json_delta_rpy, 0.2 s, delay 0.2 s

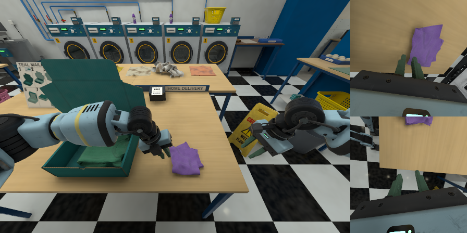R 439 -286 113, 7 25 -97, 94 32 15, 34. L 445 40 70, 0 -31 -95, 11 -94 31, 17. Base. Head 0 42. Camera 191 0 514, 74 0 -67, 0 -100 0

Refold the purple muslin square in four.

{"right": {"position": {"x": 2.9, "y": 10.3, "z": -1.1}, "rotation": {"roll": -0.2, "pitch": 0.5, "yaw": -1.1}, "grip": 0.30}, "left": {"position": {"x": -3.5, "y": -1.2, "z": 1.9}, "rotation": {"roll": -0.4, "pitch": 1.3, "yaw": 3.8}, "grip": 0.19}}
